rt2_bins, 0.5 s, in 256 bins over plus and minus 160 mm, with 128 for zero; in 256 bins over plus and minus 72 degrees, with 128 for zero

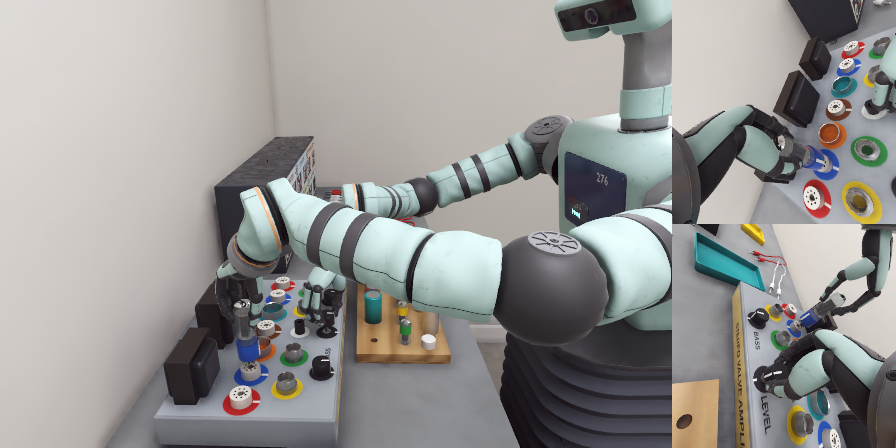R 558 60 91, 0 1 -100, 70 71 1, 22, tips 12 20 105, 18 54 106, 3 54 105. L 670 167 160, 0 0 -100, -81 58 0, 23, tips 12 -19 105, 18 -55 106, 4 -55 106. Base. Camera 504 693 494, 5 -94 -35, -100 -4 -3

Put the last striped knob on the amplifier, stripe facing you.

0 128 128 121 128 128 124 237 129 133 127 127 125 127 128 125 127 128 129 119 128 127 127 233 129 121 126 128 133 126 128 131 126 128 128 128
